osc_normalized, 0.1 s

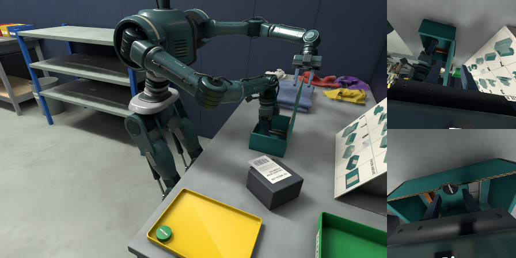R 497 16 844, 16 -1 -99, 3 100 -1, 50. L 581 185 1011, 2 -64 -77, 100 0 3, 44. Base. Camera 594 -869 1341, -39 77 -50, 89 45 0

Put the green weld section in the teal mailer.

[-0.008, -0.018, 0.161, 0.000, 0.000, 0.000, 0.09, 0.000, 0.000, 0.000, 0.000, 0.000, 0.000, 0.20, 0.000, 0.000, 0.000]
